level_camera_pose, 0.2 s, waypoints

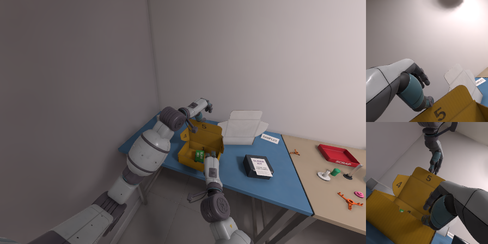R 143 561 473, 15 57 81, 10 -82 56, 15, tips 21 40 153, 30 76 155, 6 76 154. L 129 351 617, 47 71 53, -46 71 -54, 36, tips 22 -31 153, 30 -87 155, 6 -87 155. Base. Head 15 33. Camera 1547, 0 54 84, 100 0 0
R536640368515557581510418556015t500500500i500500500m500500500 L532588404547571553454571446036t500500500i500500500m500500500 B500500500 E500500

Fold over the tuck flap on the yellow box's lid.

R536641368516557581510418556022t500493501 L531591401549567556456574450039t500503500
